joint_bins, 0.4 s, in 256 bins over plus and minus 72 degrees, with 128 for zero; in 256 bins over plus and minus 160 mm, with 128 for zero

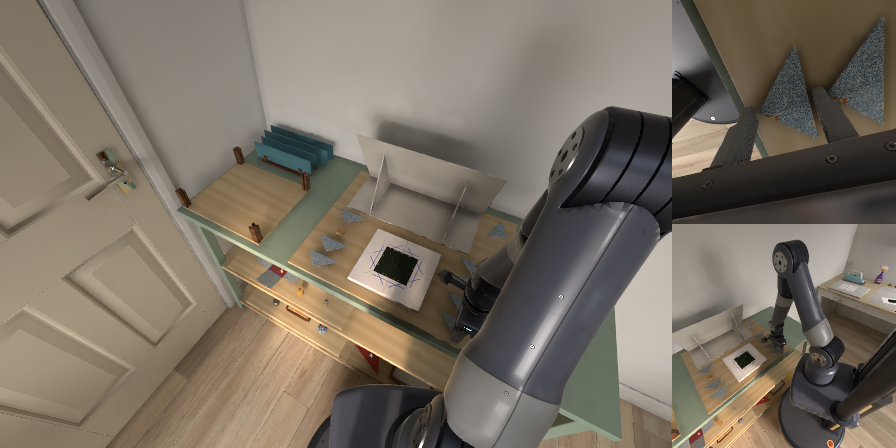R joints 22 40 119 -1 21 -87, 339 -116 33, -1 0 -100, 91 -41 0, 56. Torso joints 528. Base. Head 5 49. Camera 19 160 752, 66 6 -75, 9 -100 0

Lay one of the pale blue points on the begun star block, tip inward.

128 129 128 128 128 128 131 128 128 128 128 128 128
